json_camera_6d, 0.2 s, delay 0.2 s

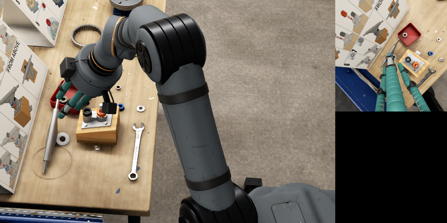R -237 -16 1191, -51 43 75, 28 -74 61, 42. Camera 1076, 5 -63 -77
{"arm": {"position": [-0.237, -0.016, 1.191], "rotation": [-0.815, -0.522, -0.252, 0.283, -0.738, 0.613], "gripper": 0.042}}

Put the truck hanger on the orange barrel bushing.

{"arm": {"position": [-0.272, 0.022, 1.217], "rotation": [-0.939, -0.026, -0.343, -0.105, -0.929, 0.356], "gripper": 0.042}}
